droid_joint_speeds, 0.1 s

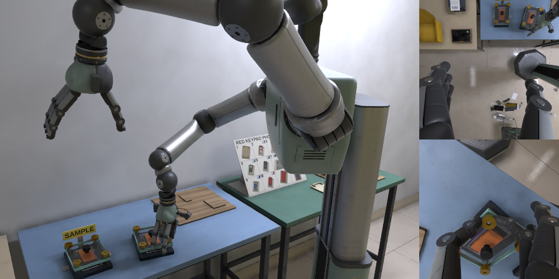R joints 58 33 -88 89 -73 -26 74, 464 -165 841, -1 0 -100, 39 92 -1, 21, tips 0 -21 144, 23 78 145, 0 18 146, -23 77 145. L joints 143 37 -124 86 -79 39 164, 591 259 1387, 20 -17 -97, -87 -49 -9, 126, tips 0 76 145, 23 -74 147, 0 -74 147, -23 -74 147. Torso joints 883. Base. Camera 337 1012 1588, -2 -96 -29, -100 1 1

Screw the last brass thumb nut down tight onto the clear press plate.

[0.00, 0.00, 0.00, 0.00, 0.00, 0.00, 0.00, 0.81, 0.000, -0.029, 0.004, 0.000, 0.000, 0.000, 0.000, 0.032, 0.004, 0.000, 0.000, 0.000, 0.00, 0.00, 0.00, 0.00, 0.00, 0.00, 0.00, 0.00, 0.000, 0.000, 0.000, 0.000, 0.000, 0.000, 0.000, 0.000, 0.000, 0.000, 0.000, 0.000, 0.000, 0.000, 0.000, 0.00]
